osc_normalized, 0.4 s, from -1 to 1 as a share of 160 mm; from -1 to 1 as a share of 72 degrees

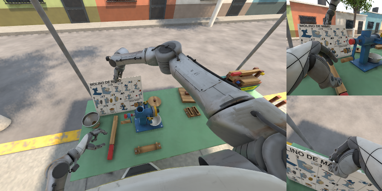R 764 83 251, -40 34 -85, 91 0 -42, 0, tips 17 41 134, 30 54 134, 8 54 135, -10 43 68. L 369 193 122, 16 -68 -72, -93 14 -34, 46, tips 13 -19 134, 26 -82 136, 7 -82 135, -11 -44 71. Base. Head -12 49. Camera 132 -14 761, 64 -13 -75, -20 -98 0

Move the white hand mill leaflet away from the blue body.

[-0.261, -0.001, 0.127, -0.003, -0.133, 0.003, 1.00, 0.001, 0.009, -0.002, -0.006, -0.004, 0.005, -0.003, -0.007, 0.000, 0.000, 0.007, -0.023, 0.000, 0.000, 0.000, 0.000, 0.000, 0.000, 0.11, 0.000, 0.000, 0.000, 0.000, 0.000, 0.000, 0.000, 0.000, 0.000, 0.000, 0.000, 0.000, 0.000, 0.000, 0.000, 0.000, 0.000]
